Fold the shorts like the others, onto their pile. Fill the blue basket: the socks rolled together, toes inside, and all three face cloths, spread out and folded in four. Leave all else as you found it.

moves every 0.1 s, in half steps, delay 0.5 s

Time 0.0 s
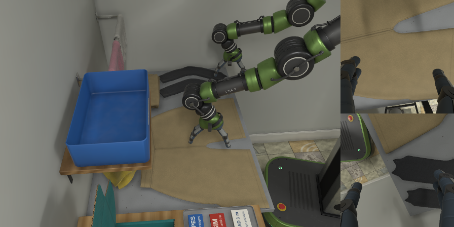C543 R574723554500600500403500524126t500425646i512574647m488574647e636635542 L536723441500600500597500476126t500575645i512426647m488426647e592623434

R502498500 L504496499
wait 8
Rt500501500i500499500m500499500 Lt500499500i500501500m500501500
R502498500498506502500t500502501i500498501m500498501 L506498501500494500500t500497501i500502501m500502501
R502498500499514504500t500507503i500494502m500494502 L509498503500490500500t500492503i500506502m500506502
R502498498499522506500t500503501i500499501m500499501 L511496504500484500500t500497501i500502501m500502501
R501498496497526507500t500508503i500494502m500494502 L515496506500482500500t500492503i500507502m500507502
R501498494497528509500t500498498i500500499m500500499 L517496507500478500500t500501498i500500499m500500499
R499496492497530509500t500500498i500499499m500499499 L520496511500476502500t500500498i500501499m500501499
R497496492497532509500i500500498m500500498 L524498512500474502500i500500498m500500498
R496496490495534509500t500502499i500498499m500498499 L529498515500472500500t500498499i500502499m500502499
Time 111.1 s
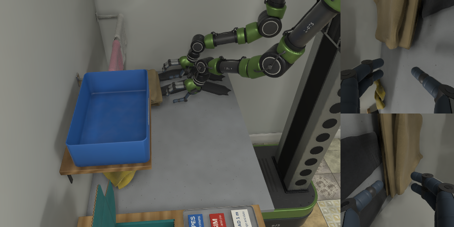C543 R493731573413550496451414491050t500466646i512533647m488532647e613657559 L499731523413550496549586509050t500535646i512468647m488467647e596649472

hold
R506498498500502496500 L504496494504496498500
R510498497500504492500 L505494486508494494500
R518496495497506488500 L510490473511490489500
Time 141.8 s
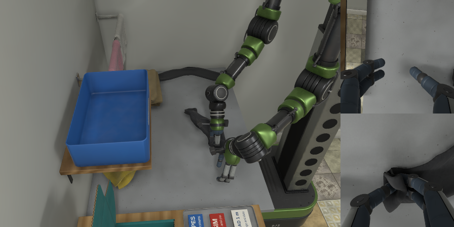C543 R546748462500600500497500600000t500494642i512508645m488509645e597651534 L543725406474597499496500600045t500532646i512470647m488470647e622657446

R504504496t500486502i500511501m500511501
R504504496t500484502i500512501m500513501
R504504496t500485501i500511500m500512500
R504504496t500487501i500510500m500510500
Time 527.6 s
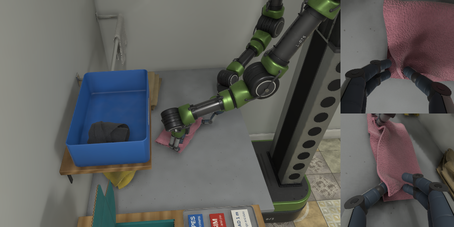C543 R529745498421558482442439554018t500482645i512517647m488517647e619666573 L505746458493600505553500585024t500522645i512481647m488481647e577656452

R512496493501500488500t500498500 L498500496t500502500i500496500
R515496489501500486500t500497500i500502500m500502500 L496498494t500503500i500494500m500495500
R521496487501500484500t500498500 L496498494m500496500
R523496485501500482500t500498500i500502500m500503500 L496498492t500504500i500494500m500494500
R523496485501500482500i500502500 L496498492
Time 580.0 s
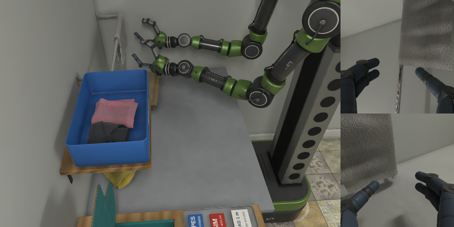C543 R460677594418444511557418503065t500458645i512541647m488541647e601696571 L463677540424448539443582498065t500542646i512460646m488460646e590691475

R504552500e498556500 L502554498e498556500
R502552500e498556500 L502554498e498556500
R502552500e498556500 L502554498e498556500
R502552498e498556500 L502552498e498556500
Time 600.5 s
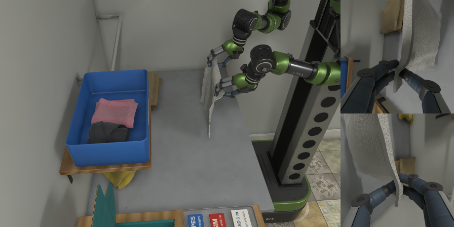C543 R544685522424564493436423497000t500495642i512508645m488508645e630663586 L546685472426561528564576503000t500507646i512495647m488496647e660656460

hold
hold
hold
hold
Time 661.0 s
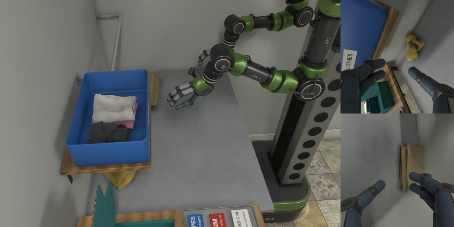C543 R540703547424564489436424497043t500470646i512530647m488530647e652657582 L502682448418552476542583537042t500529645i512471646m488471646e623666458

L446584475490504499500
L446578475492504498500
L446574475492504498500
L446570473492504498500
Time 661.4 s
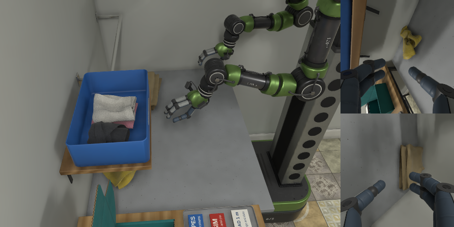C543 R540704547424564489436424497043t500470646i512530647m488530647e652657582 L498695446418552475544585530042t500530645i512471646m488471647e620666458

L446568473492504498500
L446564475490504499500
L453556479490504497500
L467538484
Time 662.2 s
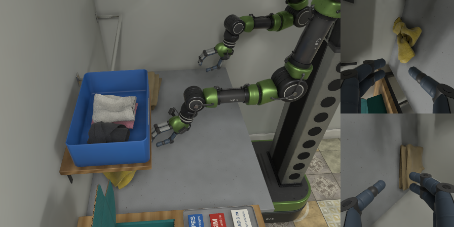C543 R540704547424564489436424497043t500470646i512530647m488530647e652657582 L480720437418550473546587519042t500530645i512471646m488471647e601664457

hold
R502504500 L502504500
R502518500e502518498 L502516500e500518500
R502536500e502536498 L502534500e500536500
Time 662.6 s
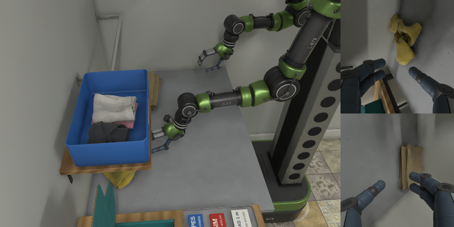C543 R540704547424564489436424497043t500470646i512530647m488530647e652657582 L476724436418550473548586516042t500530645i512471646m488471647e598664456

R502552502e502550498 L502552502e500552500
R502560500e502556498 L502560502e498556500
R502558500e502556498 L500558500e498556500
R502548500e500556500 L500548500e502556500
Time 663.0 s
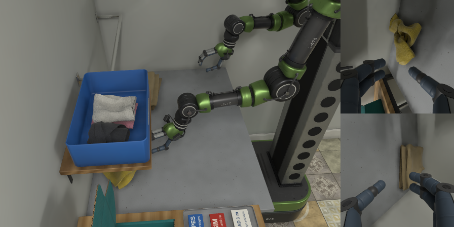C543 R540704547424564489436424497043t500470646i512530647m488530647e652657582 L476725436418550473548586516042t500530645i512471646m488471647e598664456

R502530500e500540498 Le502540500
L502512500
hold
hold
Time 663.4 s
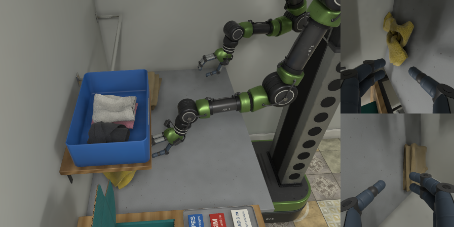C543 R540714547424564489436424497043t500470646i512530647m488530647e652666582 L476734436418550473548586516042t500530645i512471646m488471647e598672456

hold
hold
L494504498
L484510495
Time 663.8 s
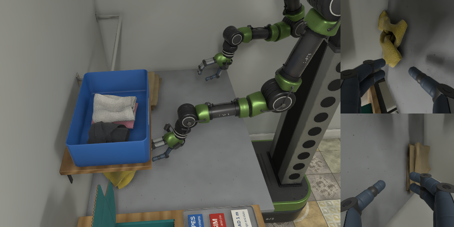C543 R540717547424564489436423497043t500470646i512530647m488530647e652671582 L476737436418550473548586516042t500530645i512471646m488471647e598677456

L469520490
L459526486
L453524485
L453520485
L455512487
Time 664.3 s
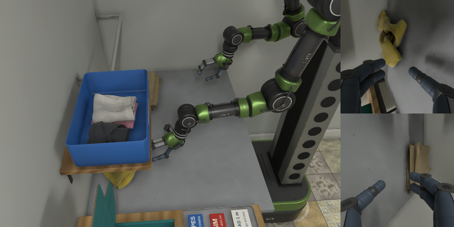C543 R540717547424564489436424497043t500470646i512530647m488530647e652671582 L475738436418550473548586516042t500530645i512471646m488471647e597677456

L457506487
L459500486
L461498486
L463498488
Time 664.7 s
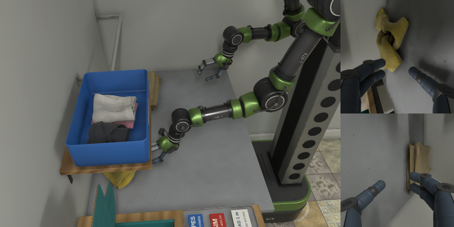C543 R540717547424564489436424497043t500470646i512530647m488530647e652671582 L468742433418550473547587516042t500530645i512471646m488471647e588674455

L467498488
L475498491
L484498493
L492500496
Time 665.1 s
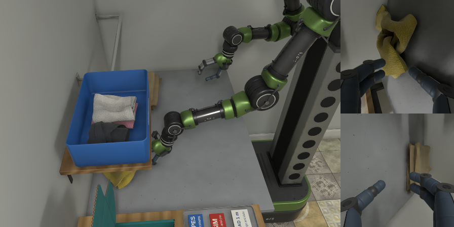C543 R540717547424564489436424497043t500470646i512530647m488530647e652670582 L461743431418550473547587516042t500530645i512471646m488471647e579671453

L496498498
hold
hold
hold
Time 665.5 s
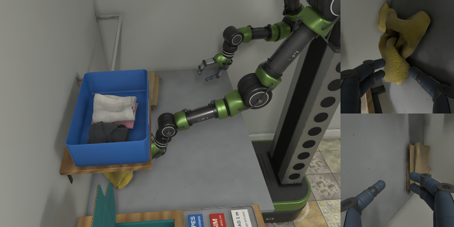C543 R540717547424564489436424497043t500470646i512530647m488530647e652670582 L456743430418550473548586516042t500530645i512471646m488471647e574668452

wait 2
L502500500t500498500i500501500m500501500
L502502500t500493498i500505499m500505499
L502504500t500496500i500505500m500505500
L500504500t500496500
L500504500t500498501i500504501m500504501
L500504500t500496500i500504500m500504500
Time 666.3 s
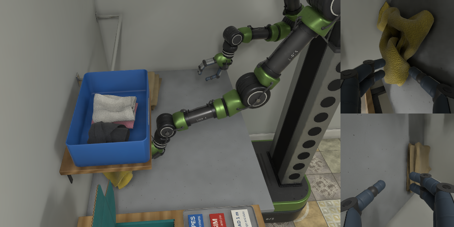C543 R540717547424564489436424497043t500470646i512530647m488530647e652670582 L456743429418550473548586516041t500529645i512471646m488471647e573667452

L502504500t500496500i500505500m500505500
L502504500t500495499i500504499m500504499
L500506500t500486495i500511496m500511496
L500506500t500479491i500517494m500518494
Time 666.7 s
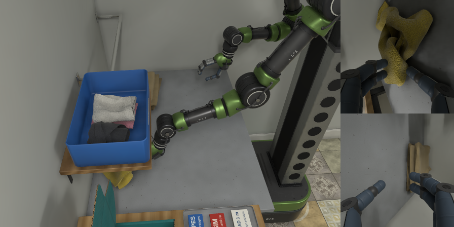C543 R540717547424564489436424497043t500470646i512530647m488530647e652670582 L456744429418550473548586516031t500524645i512476646m488476647e572667452

L500506500t500480491i500517494m500517494
L502506500i500513496m500513496
L502506500t500487494i500513496m500512496
Lt500487494
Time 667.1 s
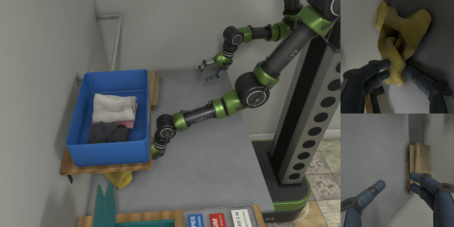C543 R540717547424564489436423497043t500470646i512530647m488530647e652670582 L456745429418551473548586516018t500517644i512482645m488482646e571667452

Lt500486494i500514495m500513495
L500506500
R500498500 Lt500485493
Li500515494m500514494
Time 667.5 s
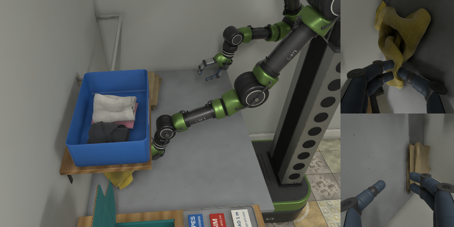C543 R540717547424564489436423497043t500470646i512530647m488530647e652670582 L455745429418551473548586516003t500509641i512488644m488489644e571666452

Lt500485492
hold
hold
hold
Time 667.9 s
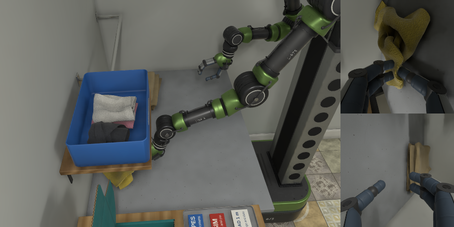C543 R540717547424564489436424497043t500470646i512530647m488530647e652671582 L455745429418551473548586516003t500508642i512488645m488489644e570666452

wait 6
L510500501
L522494505
L541484512
L559472516
L571462522
L578456523
L584456529500502502500
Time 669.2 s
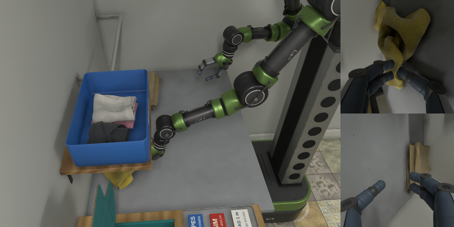C543 R540717547424564489436424497043t500470646i512530647m488530647e652671582 L456745430418551473548586516003t500508642i512488645m488489645e571667452

L590454531500504502500
L598452536498506502500
L605446540498508500500
L607440544498510500500
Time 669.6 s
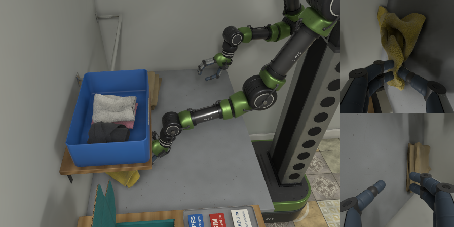C543 R540717547424564489436424497043t500470646i512530647m488530647e652670582 L464741432418551473548586516003t500508642i512488645m488489645e586674454

L603432546500510502500
L595422548500512502500
L585414547500512504500
L569416542498512504500
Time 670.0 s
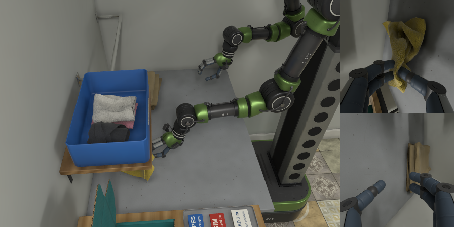C543 R540717547424564489436424497043t500470646i512530647m488530647e652671582 L479734437417550474548587515003t500508642i512488645m488489645e604678457

L554424535498510504500
L542432529498508502500
L538434528500508502500
L540420532500510504500
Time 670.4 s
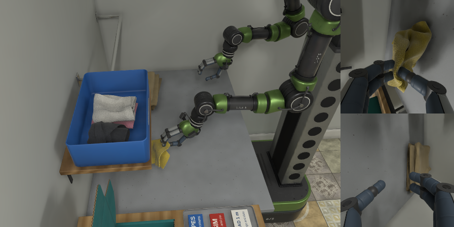C543 R540717547424564489436423497043t500470646i512530647m488530647e652671582 L495723445416550479548587512003t500508642i512488645m488489645e621679458

L544406535500512504500
L542390539498512506500
L541386542498512506500
L537384540498512506500
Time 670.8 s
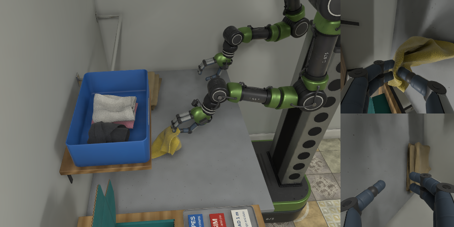C543 R540717547424564489436423497043t500470646i512530647m488530647e652671582 L504711451414548483548588509003t500508642i512488645m488489644e630679458

L530390538500512506500
L524408531500512506500t500485492
L517430523500510506500
L511456513
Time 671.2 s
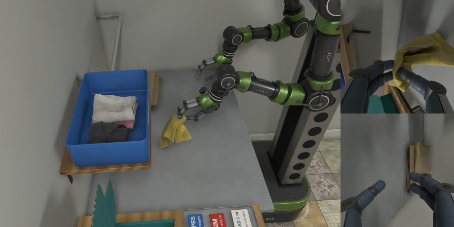C543 R540717547424564489436423497043t500470646i512530647m488530647e652671582 L510696457412546489546589506002t500508642i512488645m488489644e634678457

hold
hold
hold
hold
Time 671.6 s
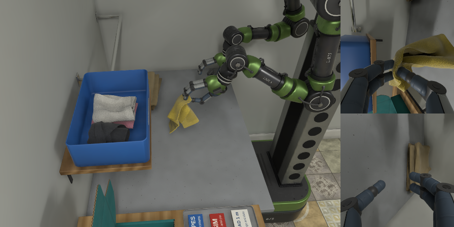C543 R540717547424564489436423497043t500470646i512530647m488530647e652671582 L515679463410544494544590503002t500508642i512488645m488489644e633678456

hold
hold
hold
L500502500
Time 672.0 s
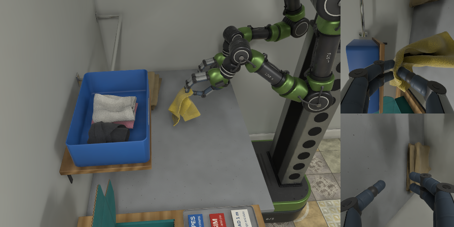C543 R540717547424564489436424497043t500470646i512530647m488530647e652671582 L516675464410542496542591502002t500508642i512488645m488489644e633678456

hold
hold
hold
L502498500
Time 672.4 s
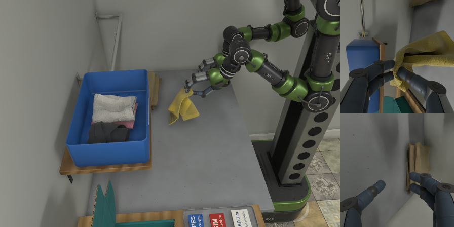C543 R540717547424564489436424497043t500470646i512530647m488530647e652671582 L516675464410542496542591502002t500508642i512488645m488489644e633678456

hold
hold
R502492500e502492500 L502492500e502492500
R502476500e502476500 L502476500e502476500
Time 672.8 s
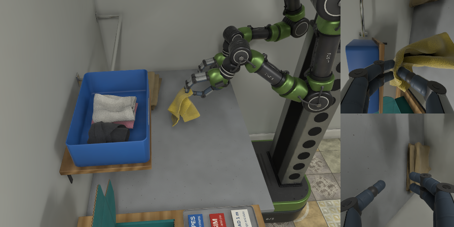C543 R540717547424564489436424497043t500470646i512530647m488530647e652671582 L516675464410542496542591502002t500508642i512488645m488489644e633678456

R502458500e502458500 L502456500e500460500
R500442500e500448498 L502442500e498448500
R500438500e500444498 L502436500e496444500
R500440500e500444498 L500442500e500444500
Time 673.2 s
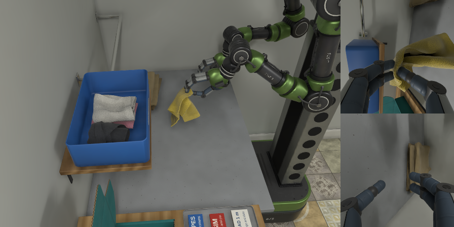C543 R540717547424564489436424497043t500470646i512530647m488530647e652670582 L516675464410542496542591502002t500508642i512488645m488489644e633678456

R502454500e502448500 L500454500e506448500
hold
hold
hold
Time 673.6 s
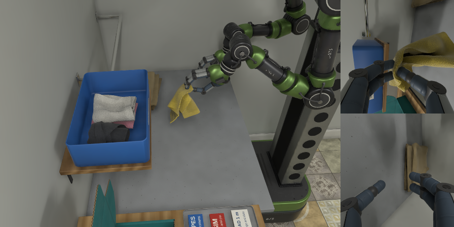C543 R540711548424564489436424497043t500470646i512530647m488530647e652663582 L516668464410542496542591502002t500508642i512488645m488489644e633671456

hold
R500498500
hold
hold
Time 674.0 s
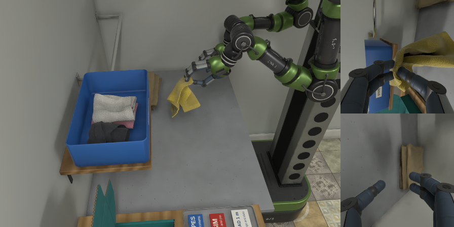C543 R540704547424564489436423497043t500470646i512530647m488530647e652657582 L516662464410542496542591502002t500508642i512488645m488489644e633665456

hold
hold
hold
hold
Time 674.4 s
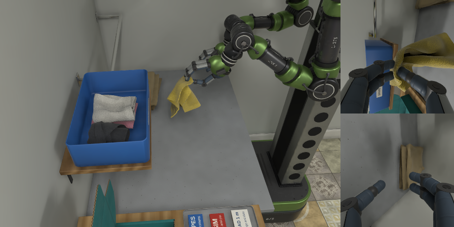C543 R540704548424564489436424497043t500470646i512530647m488530647e652657582 L516661464410542496542591502002t500508642i512488645m488489644e633665456

hold
hold
hold
hold
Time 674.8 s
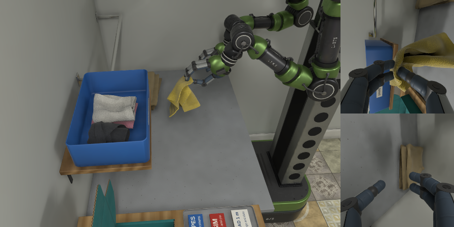C543 R540704548424564489436424497043t500470646i512530647m488530647e652657582 L516661464410542496542591502002t500508642i512488645m488489644e633665456

hold
hold
hold
hold
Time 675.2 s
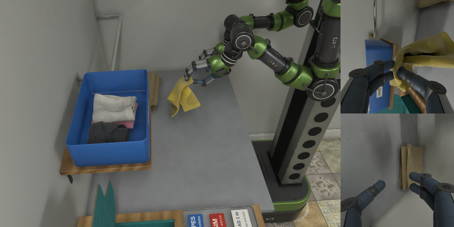C543 R540704548424564489436424497043t500470646i512530647m488530647e652657582 L516661464410542496542591502002t500508642i512488645m488489644e633665456

hold
hold
hold
hold
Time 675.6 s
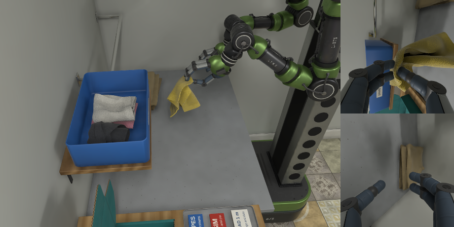C543 R540704548424564489436424497043t500470646i512530647m488530647e652657582 L516661464410542496542591502002t500508642i512488645m488489644e633665456

hold
hold
R502500498498492504500t500499500 L498500506500508502500
R502500494499486510500i500501500m500501500 L495500516500516502500
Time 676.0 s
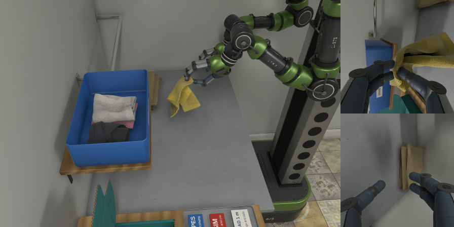C543 R540704548424564489436424497043t500470646i512530647m488530647e652657582 L516661464410542496542591502002t500508642i512488645m488489644e633665456

R503502490497480514500 L490500535500526502500
R503502484495476518500t500499500 L485500551500532502500
R503504480495472520500t500499500m500501500 L478500567500536504500
R502504474493468522500i500501500 L473502580500540504500
R502502472493466522500t500499500 L469502590500542504500
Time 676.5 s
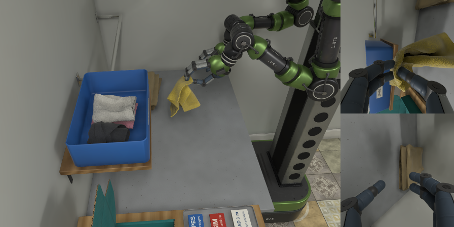C543 R540704547423563486437422496044t500469646i512530647m488530647e653656581 L515662465409542499542591500002t500508642i512488645m488489644e633665456

R502504470493466522500t500499500i500502500m500501500 L468500596500544504500
R502504470493466524500t500499500 L468500596502544502500
R502504470493468524500t500499500m500502500 L468500592502544502500
R502504474495468522500t500499500 L471500584502542502500
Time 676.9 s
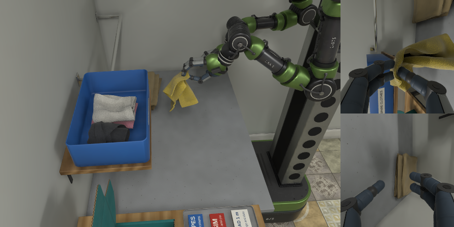C543 R540704544420554473447416489045t500468646i512531647m488531647e658654581 L512662475410541516540591493002t500508642i512488645m488490644e630665456

R503502478495470520500t500499500 L474500574500538504500
R501502482495474518500t500499500 L481500557500534504500
R501500486495478516500 L488500539500528504500
L493498522502520502500
